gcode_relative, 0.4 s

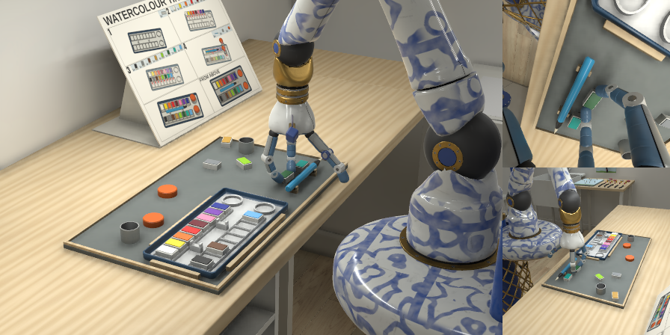R 411 -164 28, -1 0 -100, 100 -9 -1, 92, tips 0 -112 126, 22 12 147, -22 12 147. Base. Camera -178 1164 716, 41 -81 -42, -89 -45 0

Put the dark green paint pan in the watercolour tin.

G91 G1 X4.5 Y26.5 Z32.1 A-0.1 B-0.2 C-13.7 S76.9
